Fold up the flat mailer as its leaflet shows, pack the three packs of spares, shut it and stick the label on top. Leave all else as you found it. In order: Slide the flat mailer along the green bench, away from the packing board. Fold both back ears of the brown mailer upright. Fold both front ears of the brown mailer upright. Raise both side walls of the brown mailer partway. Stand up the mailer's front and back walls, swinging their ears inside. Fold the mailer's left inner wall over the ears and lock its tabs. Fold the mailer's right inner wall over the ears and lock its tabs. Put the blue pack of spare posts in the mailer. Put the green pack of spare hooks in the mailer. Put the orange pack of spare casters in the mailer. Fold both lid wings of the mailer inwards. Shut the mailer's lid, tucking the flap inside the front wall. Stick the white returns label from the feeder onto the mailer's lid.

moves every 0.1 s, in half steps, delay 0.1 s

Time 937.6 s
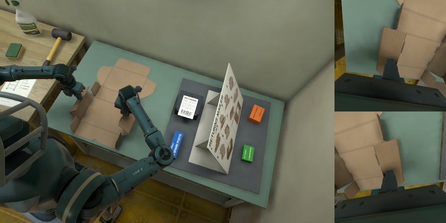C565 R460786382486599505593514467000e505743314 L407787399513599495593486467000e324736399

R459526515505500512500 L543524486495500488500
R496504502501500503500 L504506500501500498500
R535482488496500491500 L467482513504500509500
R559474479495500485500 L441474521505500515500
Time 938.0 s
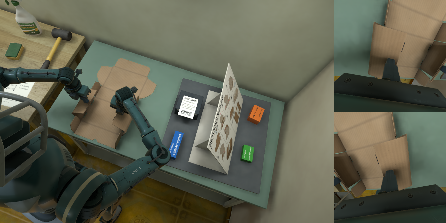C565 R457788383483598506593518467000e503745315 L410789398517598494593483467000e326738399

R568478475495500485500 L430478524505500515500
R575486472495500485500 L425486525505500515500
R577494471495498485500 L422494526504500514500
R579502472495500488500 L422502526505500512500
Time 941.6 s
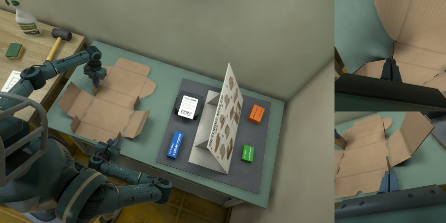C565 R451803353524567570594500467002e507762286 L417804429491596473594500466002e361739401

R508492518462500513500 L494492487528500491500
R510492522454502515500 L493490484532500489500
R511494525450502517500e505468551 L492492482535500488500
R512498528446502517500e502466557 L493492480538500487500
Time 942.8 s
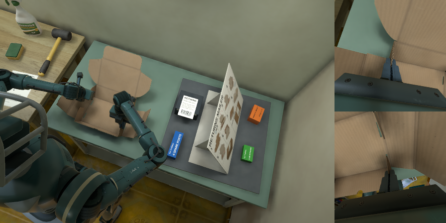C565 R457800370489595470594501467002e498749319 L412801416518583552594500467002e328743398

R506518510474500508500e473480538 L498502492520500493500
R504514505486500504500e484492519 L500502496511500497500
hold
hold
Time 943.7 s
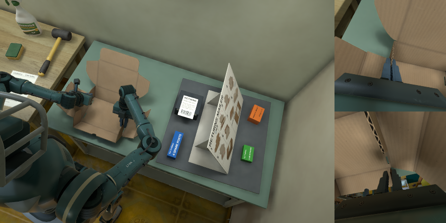C565 R458802372485590459594501467011e494746324 L412801414521578559594500467002e327745397

R500498500503498499512
R501490503507494500500
R503474506516484500526
R502456508529470498500
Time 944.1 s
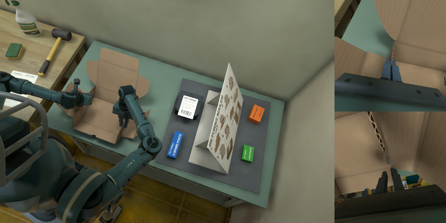C565 R457802372486591461595501469021e495745324 L412801414521578559594500467002e327745397

R502446508536460498522
R501446505535454500500
R499462497531444499520
R497482489524434498500
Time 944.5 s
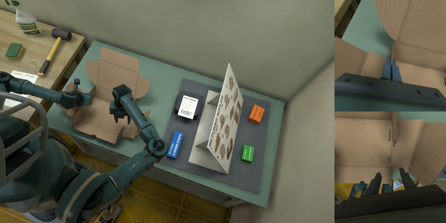C565 R458790373496599484600505503056e503739319 L412801414521578559594500467002e327745397

R495498481519428495520e520484482
R494504475516424493500
R495506474516422493520
R495508474516422493500 L500500500
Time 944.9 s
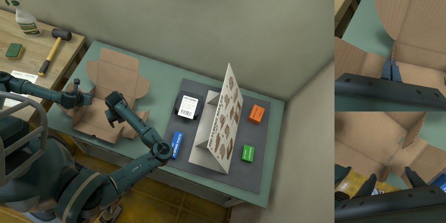C565 R457789369505600499583496555085e508737314 L412801414521578559594500467002e327745397

R493508477513426494519
R490508478513428494500
R493510484513444494506
R498514492512468495500
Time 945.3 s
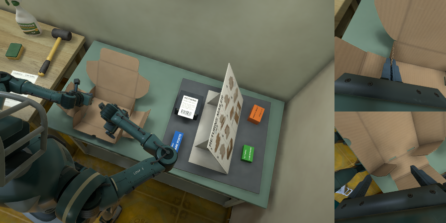C565 R455791364507599514542484589110e512736309 L412801414521578559594500467002e327745397

R502514501506488497500
R506510513503496499500
R507502527
R512494539497502501500
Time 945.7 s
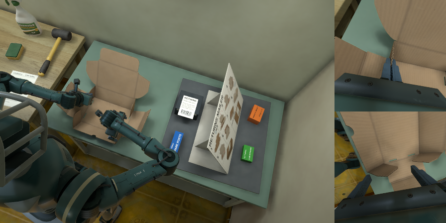C565 R456793365507598520532479592110e512737308 L412801414521578559594500467002e327745397

R516490544
R518494548497500501500
R518500545
R517506542
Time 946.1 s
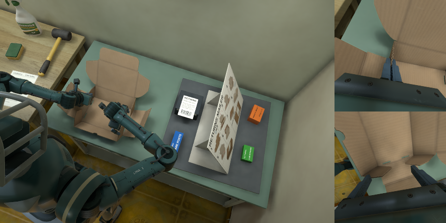C565 R459792374506598518533481593110e510735312 L411801414521578559595500467002e327745397

R514512539499500502500
R513516533497500501500e491496516
R510518527497500501500
R508518518496500502500
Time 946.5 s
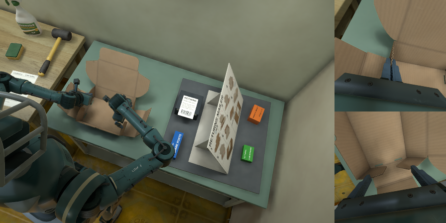C565 R462793383505599515533484593110e507734317 L411801414521578559595500467002e327745397

R506518513495500501500
R506520510495500501500
R505518508495500501500 L500500500500502500510
L500500500502502501508
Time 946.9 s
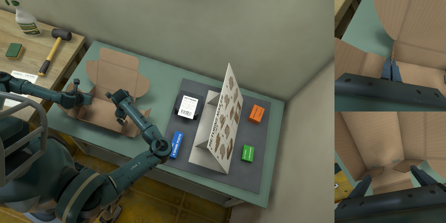C565 R463795386503599510533490594110e505735319 L411801414521578559594500467002e327745397

L502500501502500501500
hold
L499498502500500500509
L498496499
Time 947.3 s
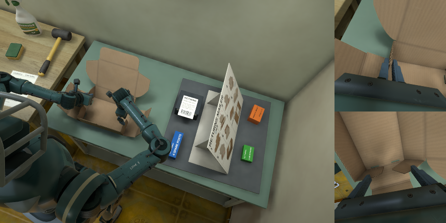C565 R463795386503599510533490594110e505735319 L412801414521578559594500467010e327745397

R500512493 L494482487501500498516e496488502
R499512490 L488458470503500499500
R498512487500502500493 L472442469496500502500
R496514486 L453442486488500505500
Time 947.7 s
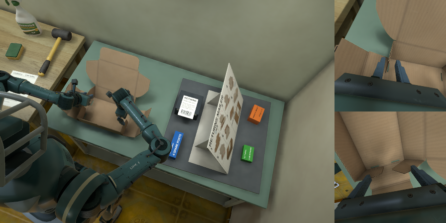C565 R463795386503599510533490594110e505735319 L409795410521577560594500466028e324741397

R495514488498500499486 L437446505479500508500
R494514487496500500500 L428450516472500509500
R495514488495500501488 L422460522474500508503
R495516488 L417474528483500506500
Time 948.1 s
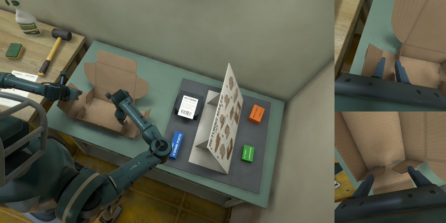C565 R462795384503600509533491594094e505735318 L397784411517586548594500466028e313733395

R496516491496500502486 L416492529491500504500
R494518490494500503500 L418508529
R495518492492500502486 L432534525
R495520492491500504500 L454564519
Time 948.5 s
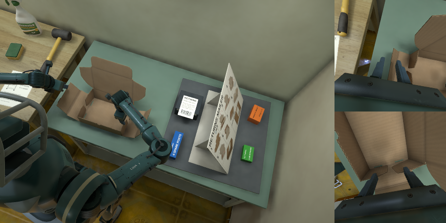C565 R461796382502600506533494594068e505736319 L377782417515590541594500466031e294724383

R496518495494500503484 L472564512
L488534505
R499512497497500501500 L499508502
hold
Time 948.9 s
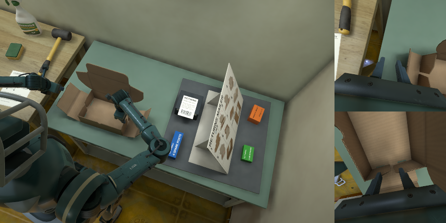C565 R460798382501600502533497594047e504737319 L372792419515590541594500466031e292725381

hold
hold
R500510496
R500510493500500500497
hold
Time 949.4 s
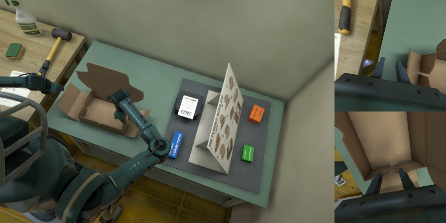C565 R460798382500600502533498594046e504737319 L372792419515590541594500466031e292725381

R500512493498500499496
R500512493
R500512493
hold
R500512493
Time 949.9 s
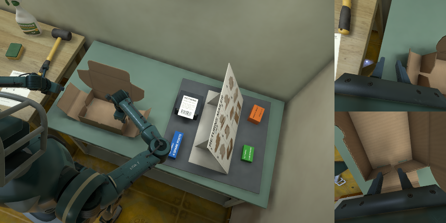C565 R460798381501600502533498594042e504737319 L372792419515590541594500466031e292725381

hold
R500512493499500502497
hold
hold
hold
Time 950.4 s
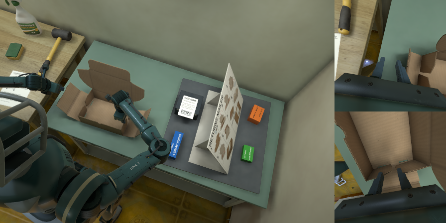C565 R460798381500600502533498594039e504737318 L372792419515590541594500466031e292725381

hold
R500512496493500500500
R500512493489500503500
R500510493488500505500
R498510492485500505500
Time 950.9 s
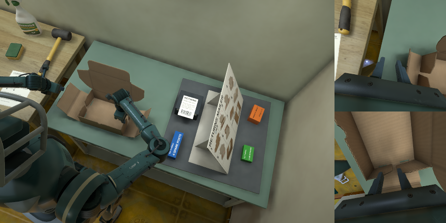C565 R460798381498600497533503594039e504737319 L372792419515590541594500466031e292725381

R497510494485500505500
R499510495485500505500
R499512495488500505500
R500512496489500503497
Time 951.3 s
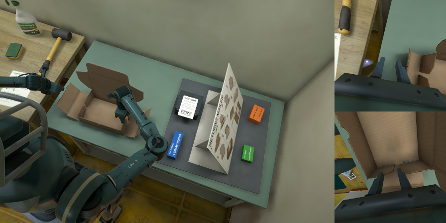C565 R460798380494599486533515593038e501737322 L372792419515590541594500466031e292725381

R500514496489500503500
R501514498492500502495
R499512497495500501500
hold
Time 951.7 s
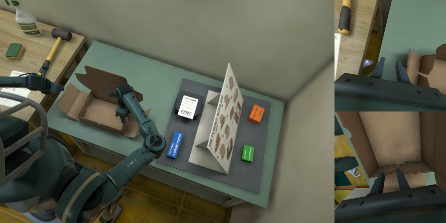C565 R460799380493598481532521592033e499738324 L372792419515590541594500466031e292725381

hold
L521494487500498500508
L542488471500494500520e529510529
L551482472
